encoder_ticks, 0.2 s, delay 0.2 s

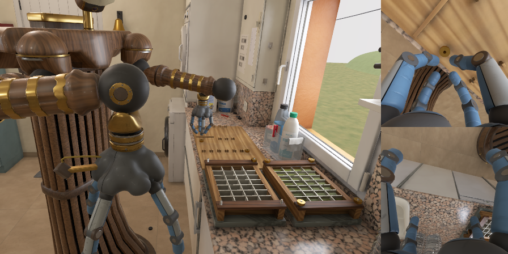R joints 74 96 -81 106 98 -97 -57, 615 -470 323, 0 0 -100, 0 100 0, 195, tips 0 -110 179, 109 0 179, 0 109 179, -109 0 179. L joints 2 86 107 128 -76 -80 81, 285 621 93, 0 0 -100, 84 55 0, 35, tips 0 27 179, 27 0 178, 0 -27 179, -27 0 179. Torso joints 427. Base. Camera 895 -789 697, -41 84 -35, 89 45 4
2887,3136,1122,3252,3160,950,1399,195,0,-110,179,109,0,179,0,109,179,-109,0,179,2073,3025,3263,3506,1179,1142,2969,35,0,27,179,27,0,178,0,-27,179,-27,0,179,427,0,0,2048

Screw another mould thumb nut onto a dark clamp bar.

2887,3137,1123,3251,3162,949,1399,195,0,-110,179,109,0,179,0,109,179,-109,0,179,2091,2989,3314,3460,1232,1173,2973,35,0,27,179,27,0,178,0,-27,179,-28,0,179,426,0,0,2048
